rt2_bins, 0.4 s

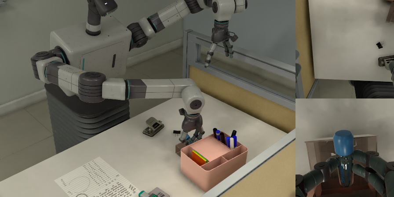R 687 71 814, -11 11 -99, 13 99 10, 19, tips 0 -18 144, 12 19 146, -12 18 146. L 596 327 1080, 0 0 -100, 0 -100 0, 126, tips 0 75 145, 12 -74 147, -12 -74 147. Camera 1560 -888 1797, -66 55 -51, 65 76 -2

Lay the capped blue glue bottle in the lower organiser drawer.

0 143 126 121 127 127 128 246 128 128 128 128 128 128 128 128 128 128 128 128 128 128 128 0 128 128 128 128 128 128 128 128 128
